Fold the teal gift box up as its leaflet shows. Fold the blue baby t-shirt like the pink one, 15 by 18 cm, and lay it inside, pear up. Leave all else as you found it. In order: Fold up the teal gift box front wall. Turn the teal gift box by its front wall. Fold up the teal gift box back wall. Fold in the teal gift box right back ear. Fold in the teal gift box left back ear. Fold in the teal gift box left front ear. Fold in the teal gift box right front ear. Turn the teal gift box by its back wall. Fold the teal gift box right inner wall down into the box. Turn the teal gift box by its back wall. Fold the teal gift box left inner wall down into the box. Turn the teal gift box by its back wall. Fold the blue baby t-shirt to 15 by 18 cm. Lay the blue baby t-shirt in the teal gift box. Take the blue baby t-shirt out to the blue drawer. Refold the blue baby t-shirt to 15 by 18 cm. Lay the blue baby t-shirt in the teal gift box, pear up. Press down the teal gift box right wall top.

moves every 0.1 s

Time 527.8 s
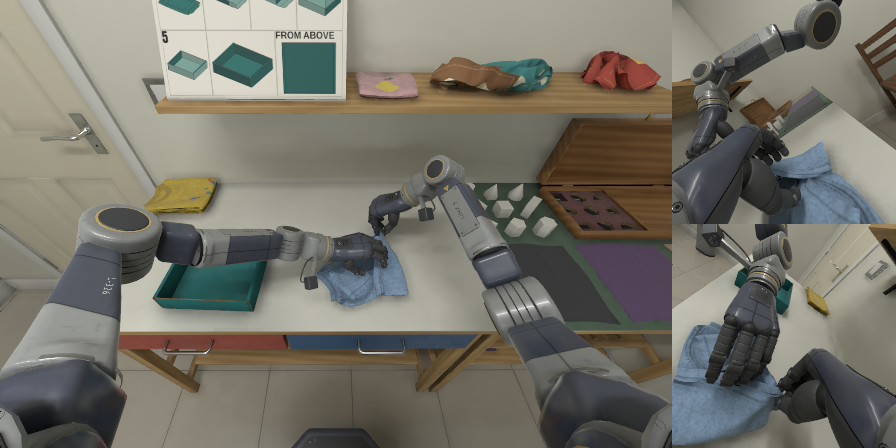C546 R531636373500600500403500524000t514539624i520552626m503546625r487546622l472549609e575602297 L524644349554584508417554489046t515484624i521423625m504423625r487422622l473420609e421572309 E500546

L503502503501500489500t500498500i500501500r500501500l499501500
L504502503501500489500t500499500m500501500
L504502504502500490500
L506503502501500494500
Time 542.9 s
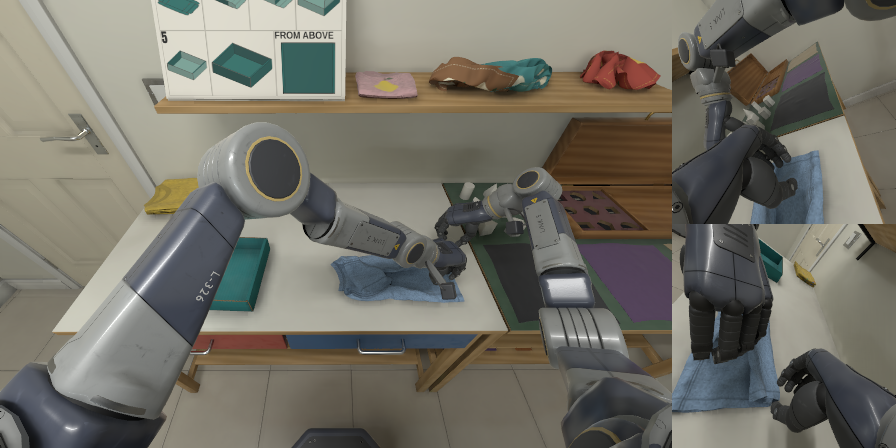C546 R579639367502600499409502541022t515528624i521566625m504565625r487566622l472568609e592602286 L565637337518598506410519461023t515472624i521435625m504434625r487434622l472432609e476541306 E500546

R499499499 L499500498501500496500
L499499498501500495500
L498498499501499494500e486513509
L497497501502499494500
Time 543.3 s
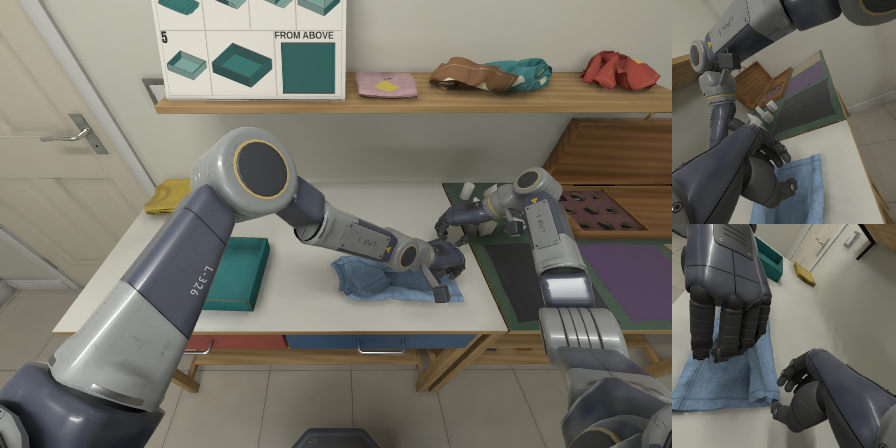C546 R579639367502600499409502541022t515528624i521566625m504565625r487566622l472568609e592602286 L566637336526596508412527461023t515472624i521435625m504434625r487434622l472432609e472544308 E500546

L495497504503498494500e480514509
L493496506504496495500e480516509
L491496508504494496500e477515508
L488496510504494497500e476518508
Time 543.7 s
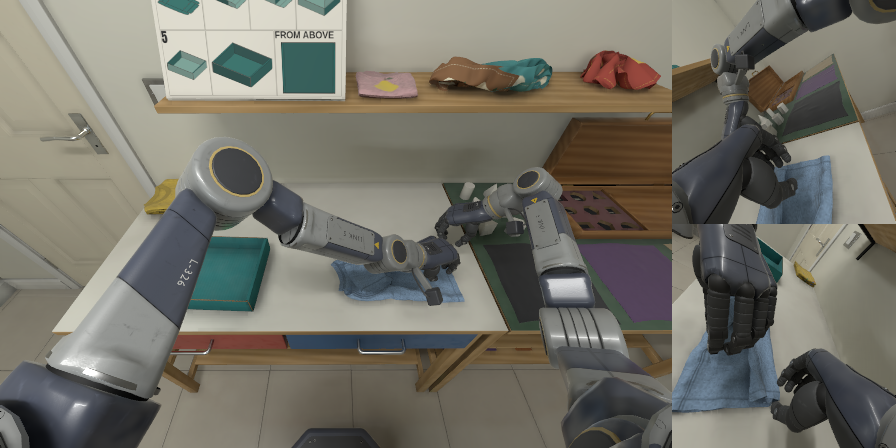C546 R579638367502600499409502541022t515528624i521566625m504565625r487566622l472568609e593602286 L563636340532594515417535457023t515472624i521435625m504434625r487434622l472432609e464550312 E500546

L484496512504493498500e476519507
L480497513504492500500e475517505
Re500500502 L477498512504492502500e475518504
L475499511503492505500e474518503
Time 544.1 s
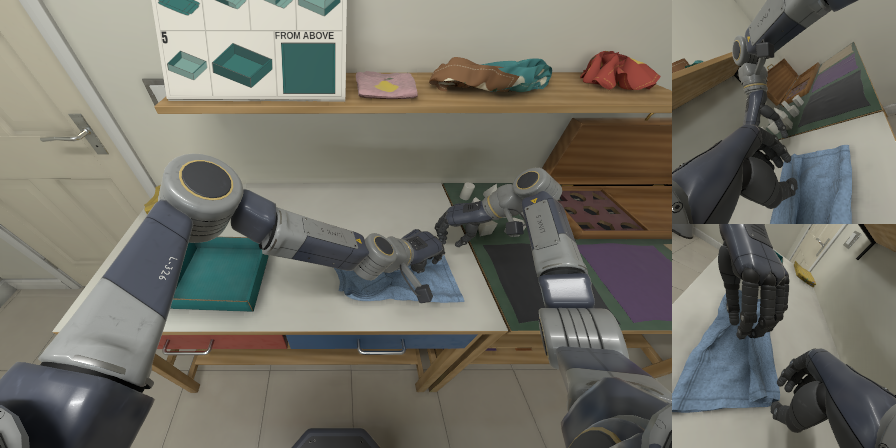C546 R579639367502600499409502541022t515528624i521566625m504565625r487566622l472568609e593602286 L555635346530592524423538449023t515472624i521435625m504434625r487434622l472432609e452557314 E500546

L472501509501493507500e474518501
L470501506499494508500e473518499
L470501502497496509500e475518498
L470502499496498509500e476516497
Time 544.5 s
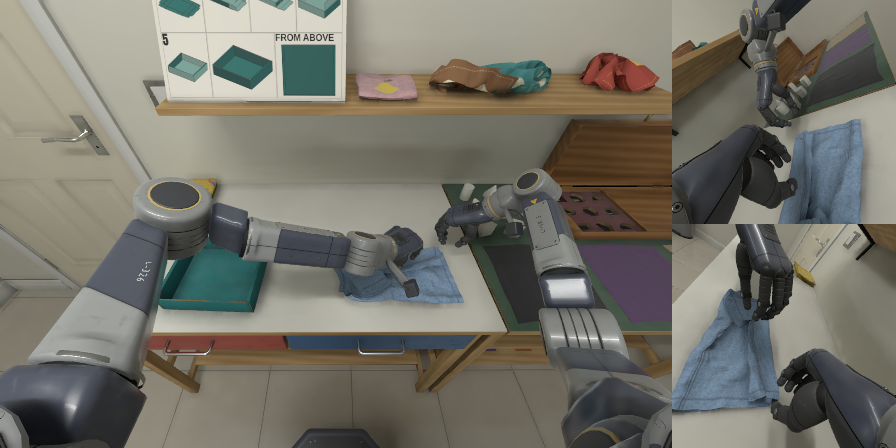C546 R580639367502600499409502541022t515528624i521566625m504565625r487566622l472568609e593602286 L542636349517596524424528441023t515472624i521434625m504434625r487434622l472432609e440566314 E500546

L471502495495501509500e475518495
L473498492495503509500e476516494
L475497488494505508500e477515493
L477496487493507506500e481514493
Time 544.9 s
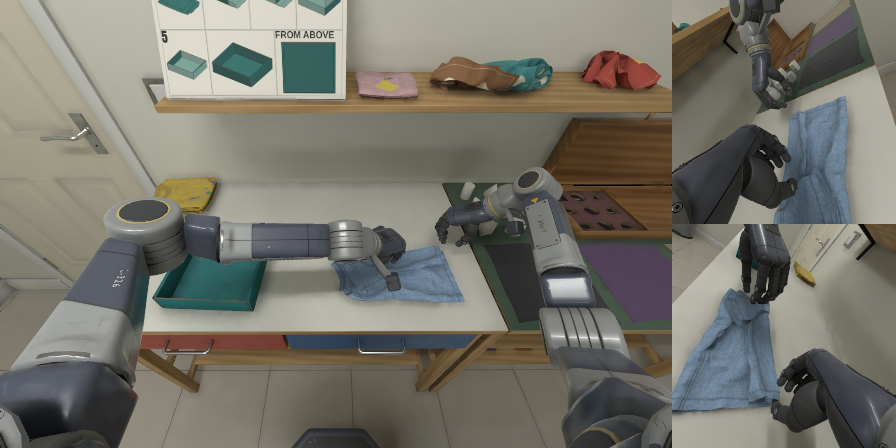C546 R580638367502600499409502541022t515528624i521566625m504565625r487566622l472568609e593602286 L530635346505599516419513442023t515472624i521434625m504434625r487434622l472432609e430572311 E500546

L479494487494509505500e481513492
L482492486495510504500e483512492
L484491486495510502500e485511492
L486490486496510501500e486511492
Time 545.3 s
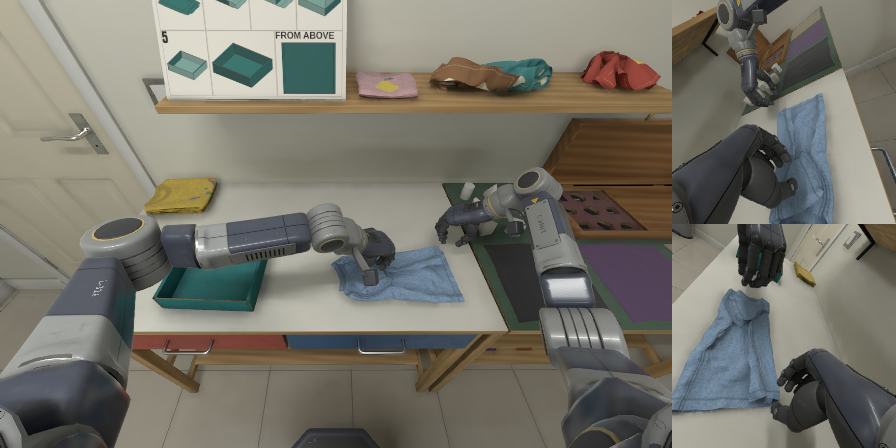C546 R580639367502600499409502541022t515528624i521566625m504565625r487566622l472568609e593602286 L522632340501600506411504454023t515472624i521434625m504434625r487434622l472432609e422578308 E500546

L488491487497509500500e489510493
L491491489497508500500e491508494
L493491491498507499500e494506495
L494493493498506499500e495505496
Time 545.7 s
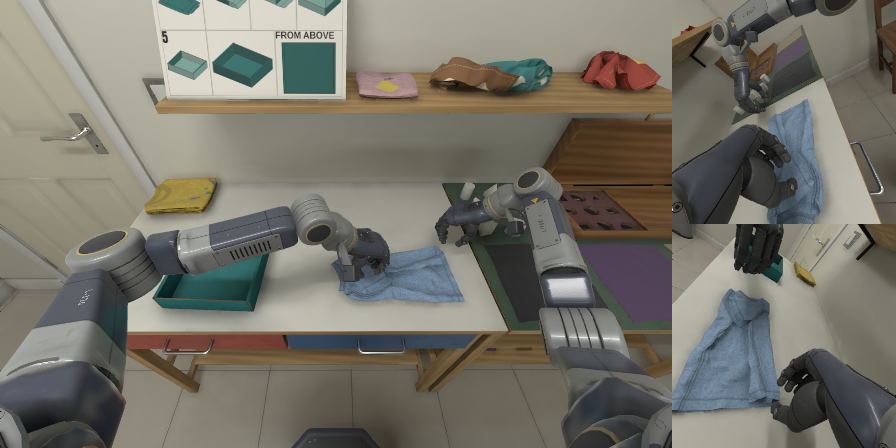C546 R580639367502600499409502541022t515528624i521566625m504565625r487566622l472568609e593602286 L518628335503600502406503465023t515472624i521434625m504434625r487434622l472432609e417581305 E500546

L495496495499504499500
L497497497500502499500
L499498498500501500500
hold
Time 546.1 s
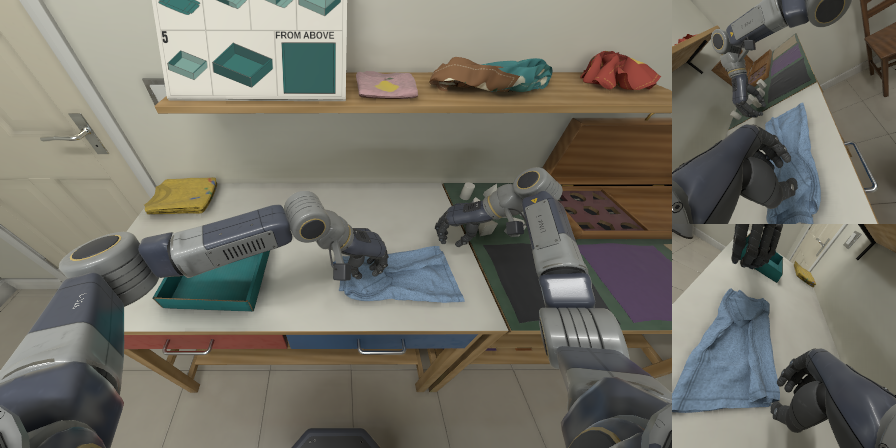C546 R580639367502600499409502541022t515528624i521566625m504565625r487566622l472568609e593602286 L517627334503600501405504469023t515472624i521434625m504434625r487434622l472432609e416582304 E500546

hold
R499499493501505500500i500499500
R499499486501510501500
R500499482501512501500
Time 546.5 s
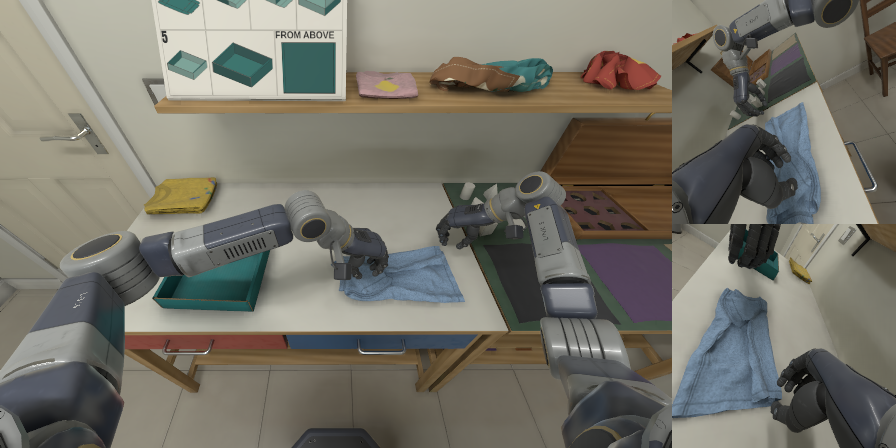C546 R580639364501600500412501547022t515528624i521565625m504565625r487566622l472568609e593606282 L517627334503600501405503469023t515472624i521434625m504434625r487434622l472432609e416582304 E500546

R500499482501512501500
R499500482500513501500
R499500482500514501500i500501500l500499500
R499499481501514501500t500501500i500500501
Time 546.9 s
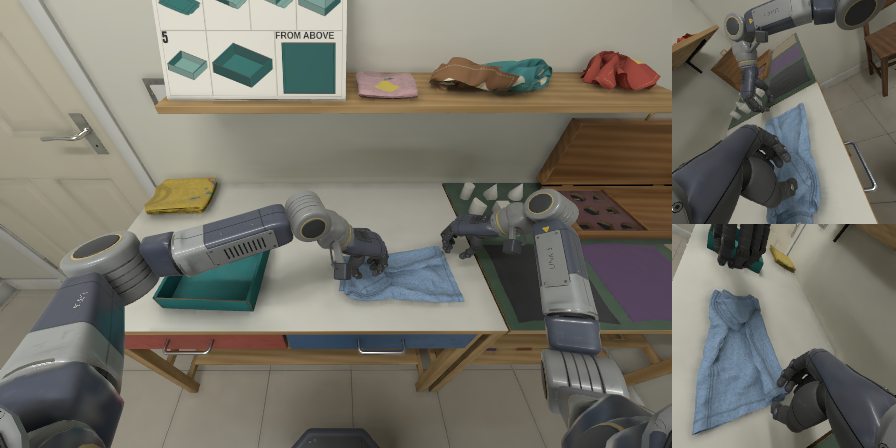C546 R580639357500600501423500564022t515528624i521565625m504565625r487566622l472568609e592615272 L517627334503600501405503469023t515472624i521434625m504434625r487434622l472432609e416582304 E500546

R499499480501514502500
R499501480501515502500i500499500
R498502481501515501500i500499499r500499500
R497503483501515500500
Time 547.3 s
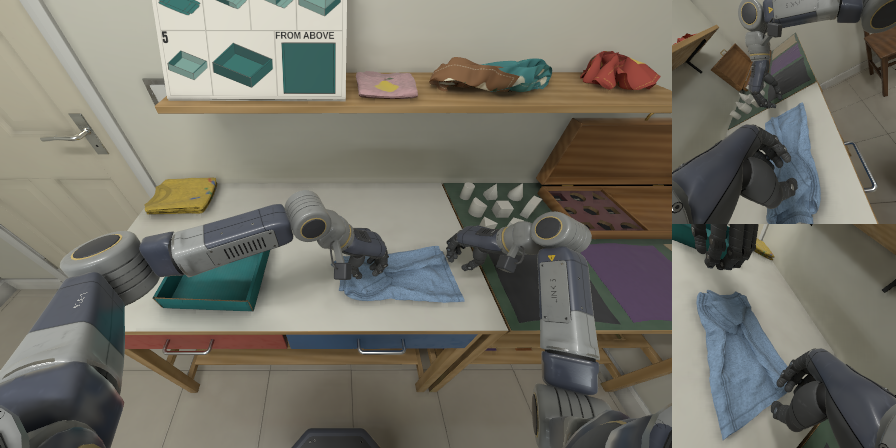C546 R579639349498600503439496580021t515529624i521564625m504565625r487566622l472567609e587623261 L517627334503600501405503469023t515472624i521434625m504434625r487434622l472432609e416582304 E500546

R498504484501515500500
R498505484501515500500
R497505485501516501500
R497506485501515501500
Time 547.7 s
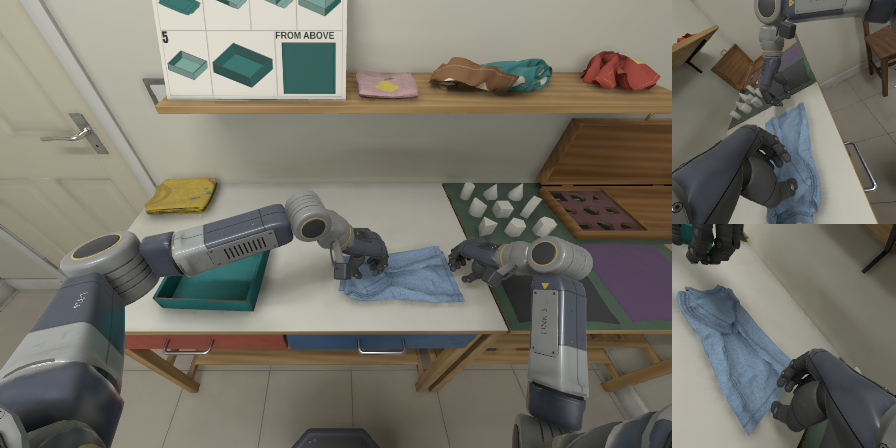C546 R578641342498600505460494592020t515529624i521564625m504565625r487565622l472567609e577629252 L517627334503600501405503469023t515472624i521434625m504434625r487434622l472432609e416582304 E500546

R498506485500515500500i500501500
R498506487500514500500t500505499i500499500m500499500
R497507488501513500500t500499500i500501500m501500500
R498511489501510500500t500504499i500498500m500499500
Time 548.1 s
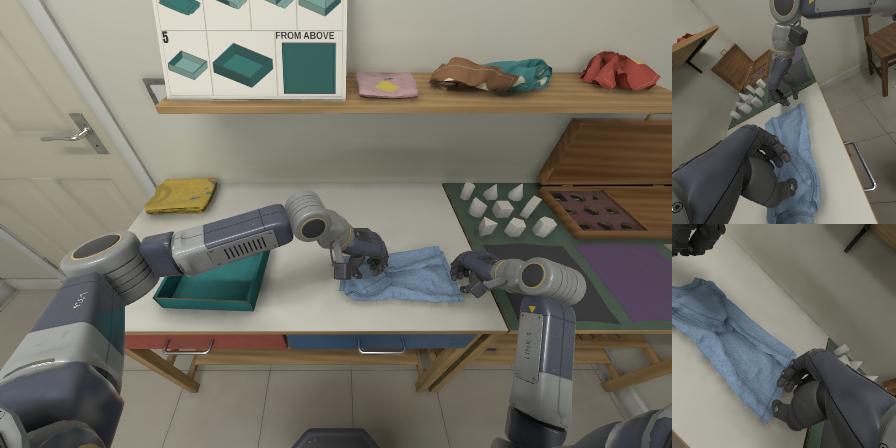C546 R578645337499600507481493598018t515531624i521564625m504565625r487565622l472567609e566633245 L517627334503600501405503469023t515472624i521434625m504434625r487434622l472432609e416582304 E500546

R498514490500506500500t500498500i500500501
R498516492
R499516494t500498501
R499510496
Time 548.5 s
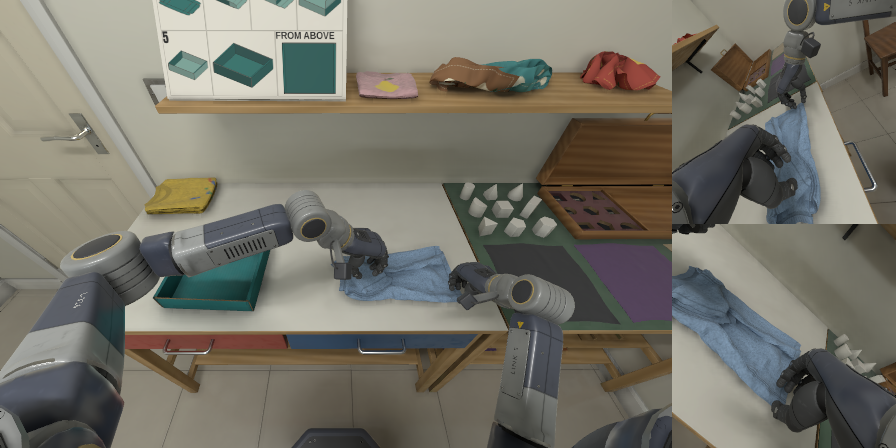C546 R577651334499600507486493599019t515530624i521564626m504564625r487565622l472567609e559635240 L517627334503600501405503469023t515472624i521434625m504434625r487434622l472432609e416582304 E500546

Ri500500499
hold
hold
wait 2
R500499500
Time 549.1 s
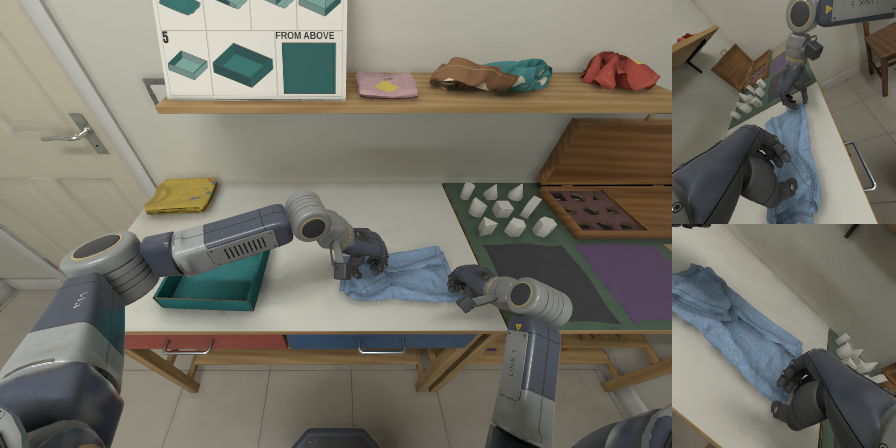C546 R577652333499600507486493599019t515530625i521564625m504564625r487565622l472567609e558635240 L517627334503600501405503469023t515472624i521434625m504434625r487434622l472432609e416582304 E500546

R501500500
hold
hold
hold
R499502500t500499500i500501500m500501500r500501500
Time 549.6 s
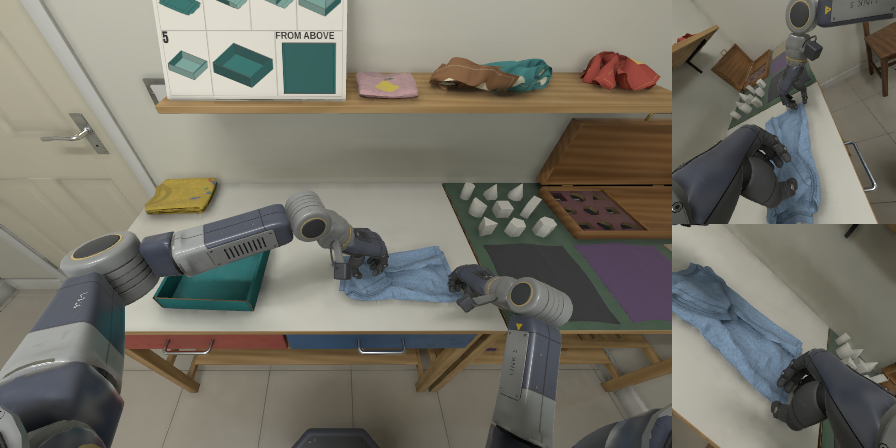C546 R577652333499600507486493599019t515530625i521564625m504564625r487565622l472567609e558635240 L517627334503600501405503469023t515472624i521434625m504434625r487434622l472432609e416582304 E500546

R499505501t500498500m500502500l500501500
R499506501
R500506501
R500507500
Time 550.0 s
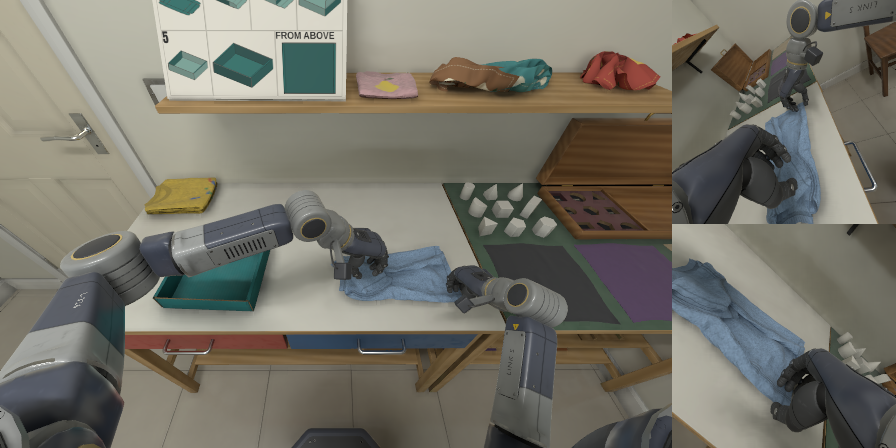C546 R577655334499600506486493599023t515528625i521565625m504566625r487566622l472568609e558635239 L517627334503600501405503469023t515472624i521434625m504434625r487434622l472432609e416582304 E500546

R499508499i500501500
R499505499
hold
hold
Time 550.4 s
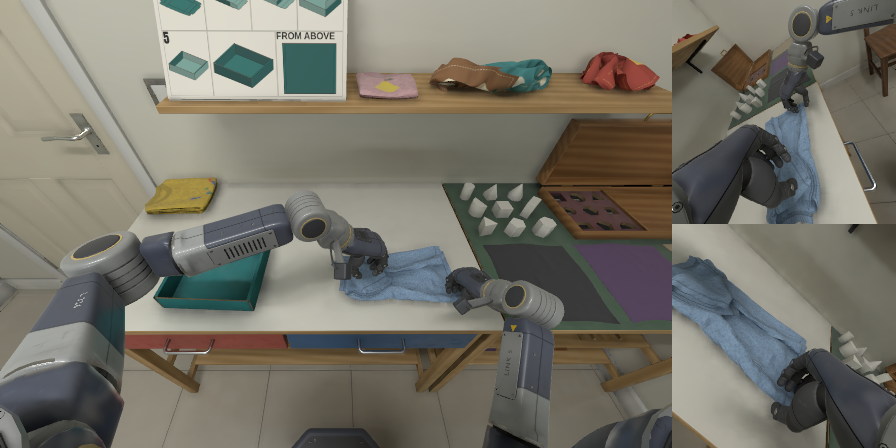C546 R577657335499600507486493599023t515528624i521566625m504566625r487566622l472568609e557635240 L517627334503600501405503469023t515472624i521434625m504434625r487434622l472432609e416582305 E500546

Rt501504500i500497500m500496500r500496500l500495500
Rt500505500m500495500r500495500
Ri500496500m500495500r500495500l500494500
Rt500506500i500496500m500495500r500495500l500494500
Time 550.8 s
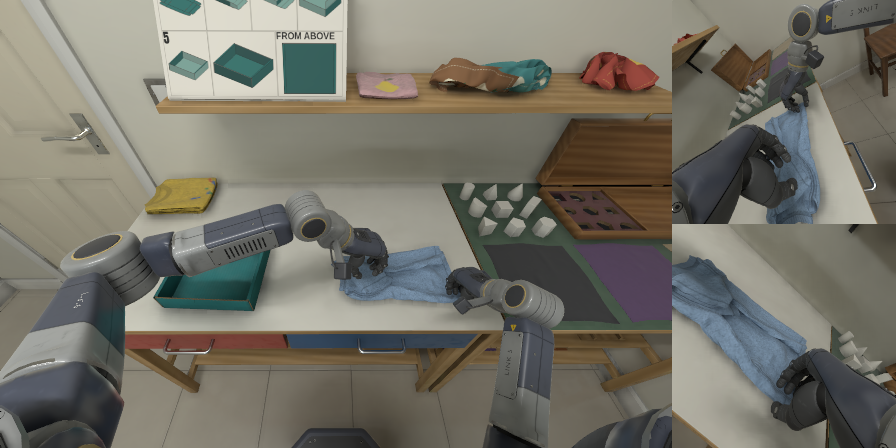C546 R577656335499600506486494599017t515529625i521562625m504561625r487561622l472562609e557635240 L518627334503600501405503469023t515472624i521434625m504434625r487434622l472432609e416582305 E500546

R500503500t500506499i500496500m500495500r500495500l500494500
Rt500507499i500496500m500495500r500495500l500494500
Rt500507499i500496500m500495500r500494500l500494500
Ri500496500m500495500r500494500l500494500
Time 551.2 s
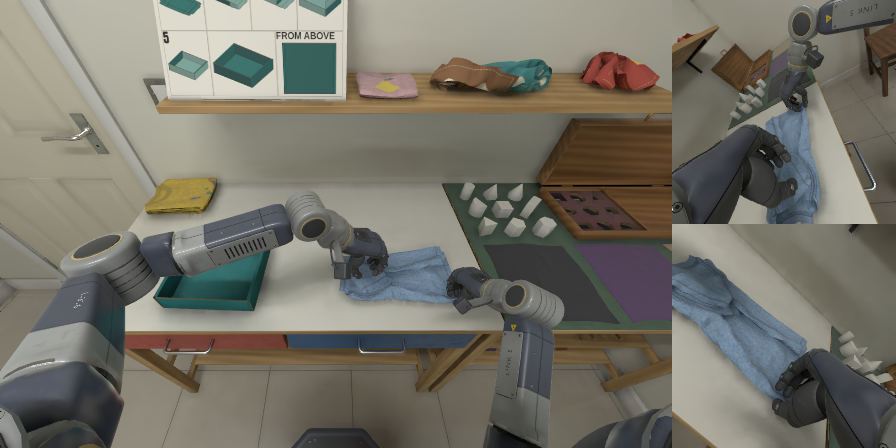C546 R577657335499600506486494599007t515534624i521557625m504555626r487554622l472554610e557635240 L517627334503600501405503469023t515472624i521434625m504434625r487434622l472432609e416582305 E500546

Rt500506500i500496500m500495500r500494500l500494500
Rt500505500i500496500m500494500r500494500
Rt500506500i500495500m500494500
Rt500507500i500495500
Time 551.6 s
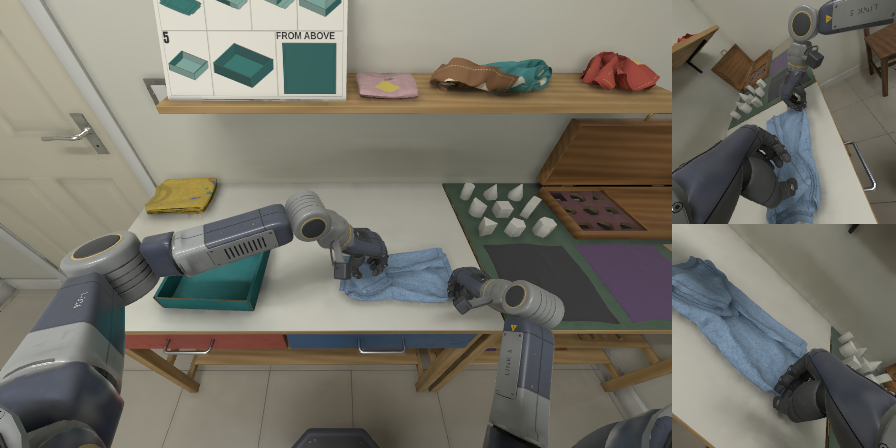C546 R577656335499600507486493599000t515537625i521553626m504550626r487547622l472549610e557635239 L518627334503600501405503469023t515472624i521434625m504434625r487434622l472432609e416582305 E500546

Rt500508499i500494499m500498499
Rt501506499i500496499m500497499
Rt501514495i499493497m501494497
Rt502522492i499489496m501492497
Rt503528488i498486494m501491495
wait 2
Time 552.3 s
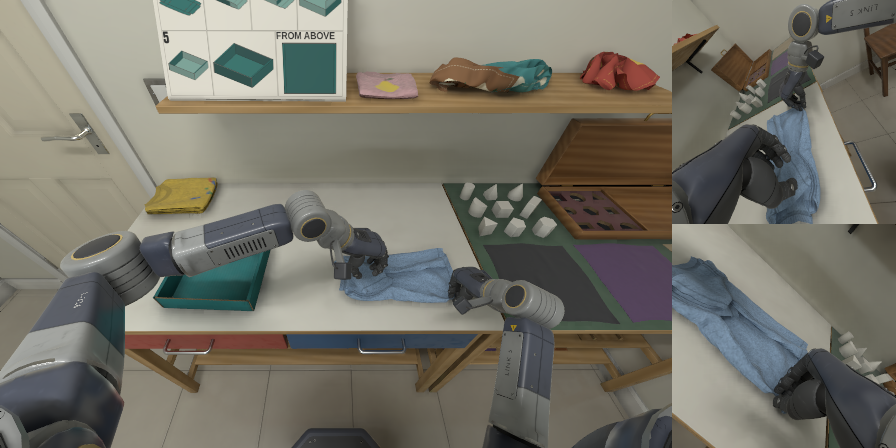C546 R577656335499600507486493599000t515538626i520552626m503548626r487547622l472549610e557635239 L518627334503600501405503469023t515472624i521434625m504434625r487434622l472432609e416582305 E500546

R500500500t503527489m502492496
R500496502499500500500
R500492503
R500490502498500499500
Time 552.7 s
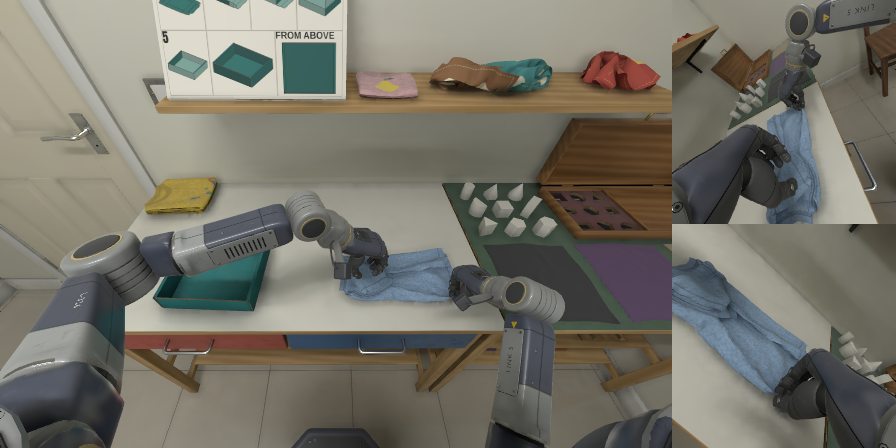C546 R577655335499600505486494599000t515538626i519552626m505549626r487547622l472549610e559634240 L517627334503600501405503469023t515472624i521434625m504434625r487434622l472432609e416582304 E500546

R500489503497500499500
R500490505496499499500
R500491506496499500500
R500492507495499500500
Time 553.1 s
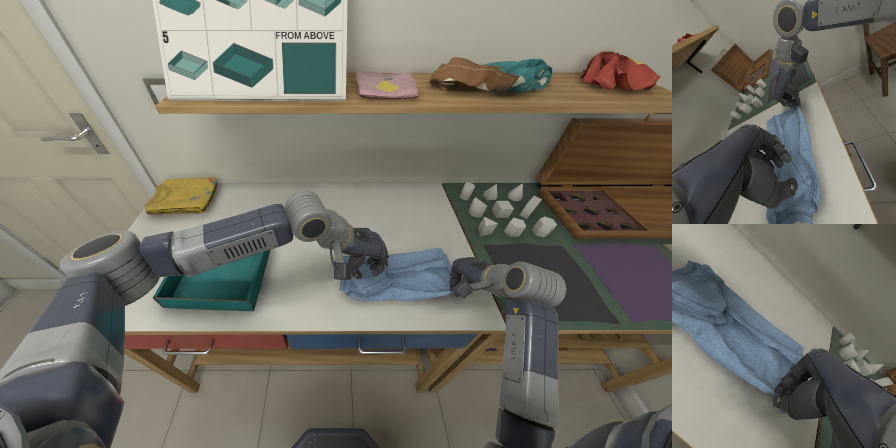C546 R577651337500600500485500599000t515538626i519552626m505549626r487547622l472549610e566633245 L517627334503600501405503469023t515472624i521434625m504434625r487434622l472432609e416582304 E500546

R500493508495499499500
R500493508495499499500
R499495505
R499498501499499500500
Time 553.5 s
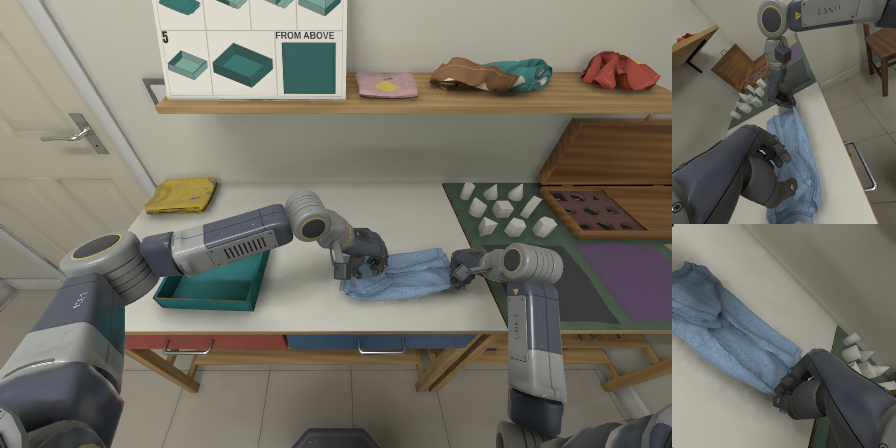C546 R578648340501600493484507598000t515538626i519552626m505549626r487547622l472549610e573631251 L517627334503600501405503469023t515472624i521434625m504434625r487434622l472432609e416582304 E500546

hold
hold
hold
R500498503498500499500
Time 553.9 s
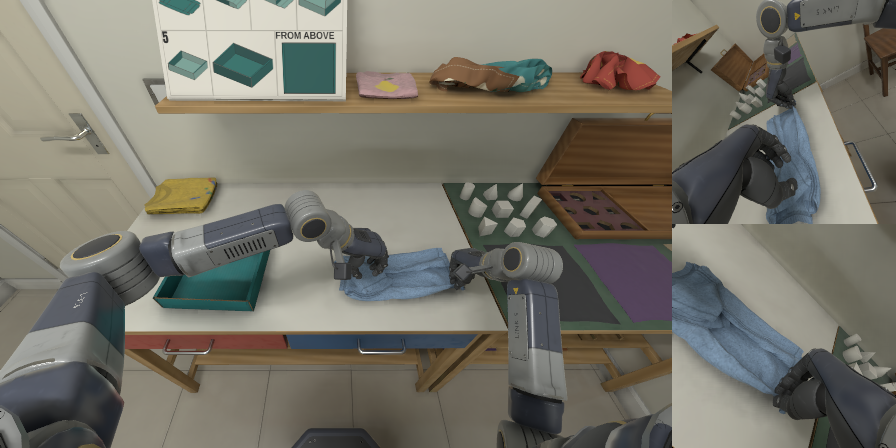C546 R577648341501600492483508598000t515538626i519552626m505549626r487547622l472549610e573631252 L517627334503600501405503469023t515472624i521434625m504434625r487434622l472432609e416582304 E500546

R500497507497499499500
R500497509497499499500
R500497509496499499500
R499498509496499500500
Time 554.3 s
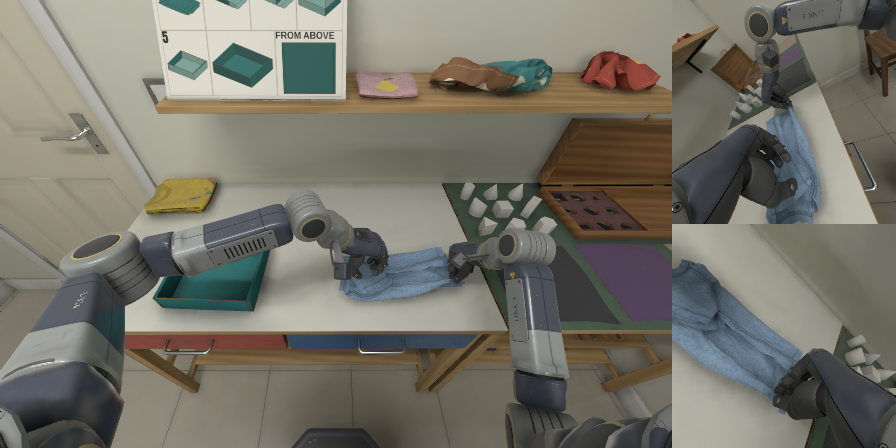C546 R578647344503599486482514597000t515538626i519552626m505549626r487547622l472549610e578628257 L517627334503600501405503469023t515472624i521434625m504434625r487434622l472432609e416582304 E500546

R499499509496498500500e513490515
R499500509496498499500
R500501510495498498500
R499503510495497499500
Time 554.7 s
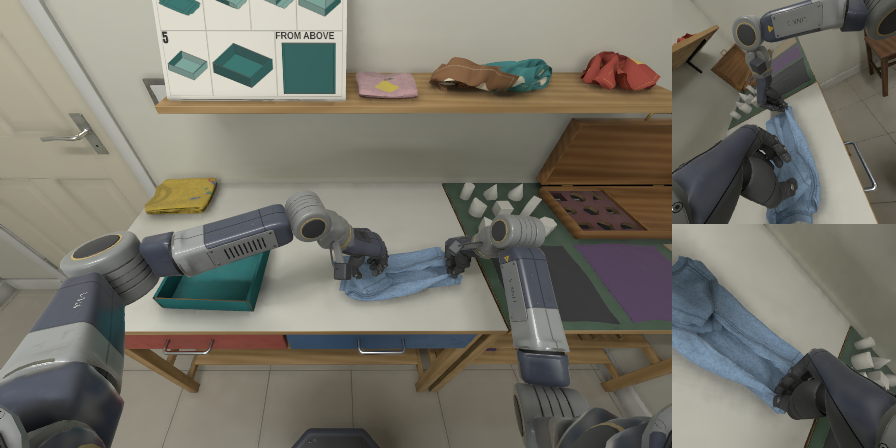C546 R578648348505598480479521596000t515538626i519552626m505549626r487547622l472549610e583624264 L517627334503600501405503469023t515472624i521434625m504434625r487434622l472432609e416582304 E500546

R499503509496497499500
R499504508496498499500
R499505507496498499500
R499506506496497499500
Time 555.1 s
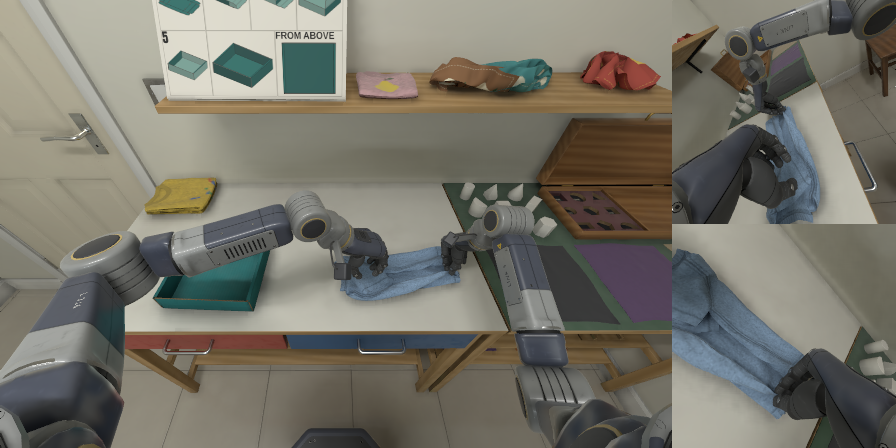C546 R578651352507596473475528593000t515538626i519552626m505549626r487547622l472549610e585620270 L517627334503600501405503469023t515472624i521434625m504434625r487434622l472432609e416582304 E500546

R499506506497497499500
R499506505497498499500
R499505505498498499500
R500503502499498499500
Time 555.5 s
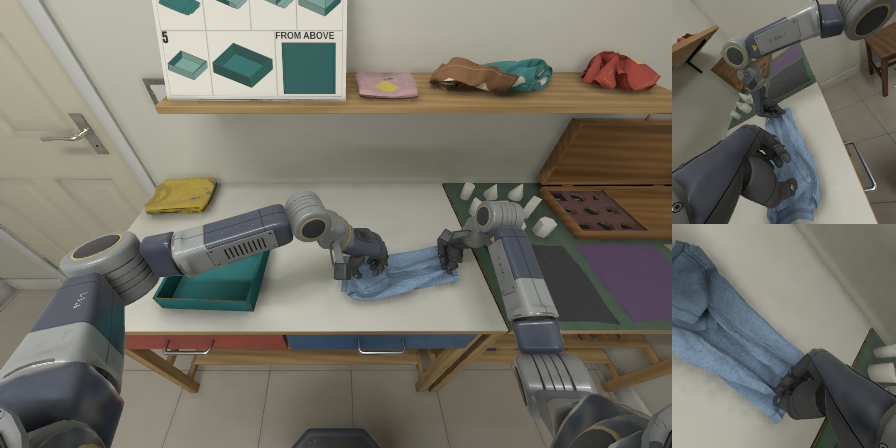C546 R577653355510595469472533590000t515538626i519552626m505549626r487547622l472549610e585618274 L517627334503600501405503469023t515472624i521434625m504434625r487434622l472432609e416582304 E500546

R500500500
R500499499500500500500
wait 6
R499499500t502524490i501488495m500493496r500501500l500501500
R499498501t501516494i501492497m499497497r500503500l500503500
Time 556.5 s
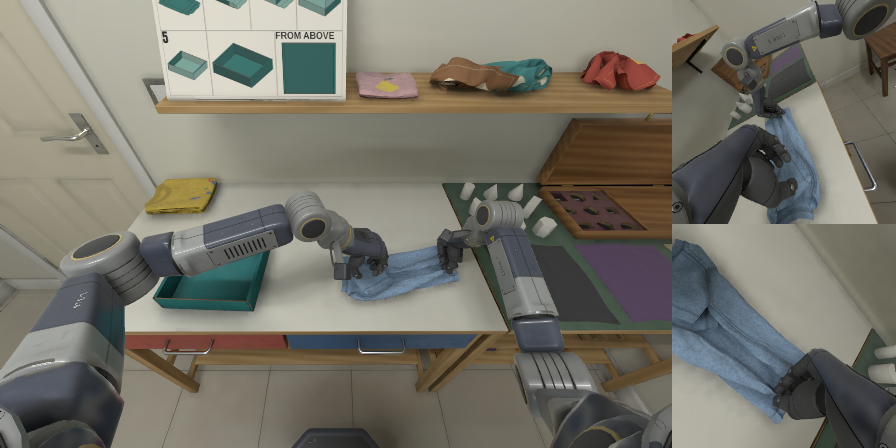C546 R578653355510594469472533590000t516538625i521553626m505549626r487547622l472550610e585618274 L517627334503600501405503469023t515472624i521434625m504434625r487434622l472432609e416582304 E500546

R499492502t500499498i501506499m499510499r500513500l499510500
R498485504t499501499i500502499m500505499r500507500l500506500
R497482505502496501500t499491499i500510499m500514500r501508500l500510500
R496482504504492502500t499494500i500505500m500505500r500504500l500505500
